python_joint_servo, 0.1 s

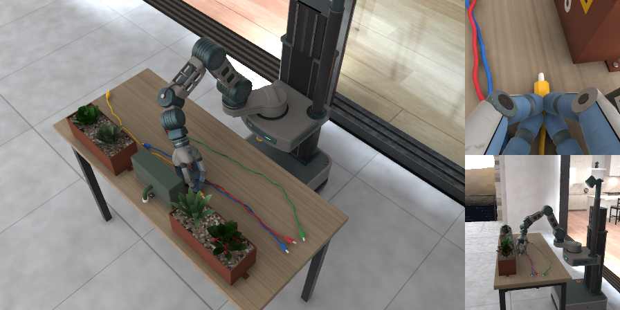R joints 31 -29 20 109 -48 27 82, 607 129 25, 21 66 -72, 66 -64 -39, 6, tips 0 -10 159, 12 0 158, 0 15 160, -12 0 160. Torso joints 363. Camera 1175 915 1415, -43 -45 -78, -72 70 -1
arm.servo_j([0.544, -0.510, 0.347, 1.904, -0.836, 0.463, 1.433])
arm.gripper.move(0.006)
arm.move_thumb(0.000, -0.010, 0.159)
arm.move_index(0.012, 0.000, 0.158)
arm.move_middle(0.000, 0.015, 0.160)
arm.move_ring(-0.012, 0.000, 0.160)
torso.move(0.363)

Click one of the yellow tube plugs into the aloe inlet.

arm.servo_j([0.542, -0.507, 0.344, 1.898, -0.838, 0.468, 1.441])
arm.gripper.move(0.000)
arm.move_thumb(0.000, -0.002, 0.157)
arm.move_index(0.005, 0.000, 0.157)
arm.move_middle(0.000, 0.013, 0.158)
arm.move_ring(-0.009, 0.000, 0.158)
